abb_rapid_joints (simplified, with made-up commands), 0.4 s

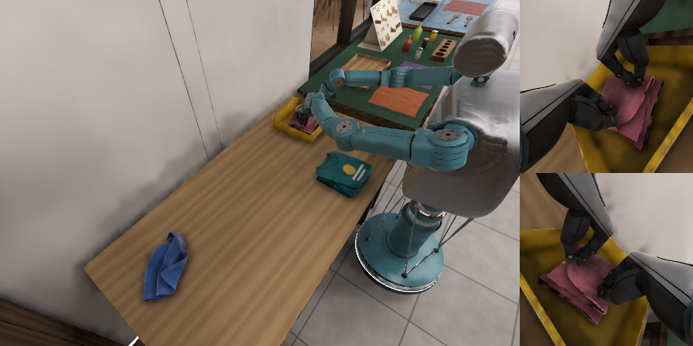R joints 75 14 -63 56 52 -57 21, 679 -79 857, -5 9 -100, 95 32 -2, 0, tips 13 40 124, 21 48 125, 4 50 126. L joints 81 4 -76 47 55 -52 31, 678 7 853, -4 -8 -100, -95 30 2, 0, tips 16 -37 126, 23 -52 126, 4 -50 126. Torso joints 267. Base. Camera 126 972 1719, 45 -49 -75, -78 -62 -7
T_ROB_R: MoveAbsJ [74.9,13.7,-63.3,56.1,52.2,-57.0,21.3], v10, fine, tool0;
T_ROB_R: g_MoveTo 0.0;
T_ROB_R: Set_thumb [13.0,40.0,124.4];
T_ROB_R: Set_index [21.5,48.5,125.0];
T_ROB_R: Set_middle [3.6,50.2,125.5];
T_ROB_L: MoveAbsJ [80.8,3.8,-76.3,47.1,55.4,-52.0,30.8], v10, fine, tool0;
T_ROB_L: g_MoveTo 0.0;
T_ROB_L: Set_thumb [16.2,-37.0,125.7];
T_ROB_L: Set_index [22.6,-51.9,126.0];
T_ROB_L: Set_middle [4.5,-50.5,125.9];
Set_torso [267.3];
Set_base [0.0,0.0,0.0];

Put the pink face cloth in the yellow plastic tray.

T_ROB_R: MoveAbsJ [74.5,14.3,-63.5,57.5,52.0,-57.1,21.4], v20, fine, tool0;
T_ROB_R: g_MoveTo 21.3;
T_ROB_R: Set_thumb [14.1,25.0,124.3];
T_ROB_R: Set_index [22.7,68.0,126.7];
T_ROB_R: Set_middle [3.6,66.6,126.0];
T_ROB_L: Set_thumb [16.6,-54.4,119.9];
T_ROB_L: Set_index [20.2,-41.3,121.9];
T_ROB_L: Set_middle [4.7,-45.3,123.5];
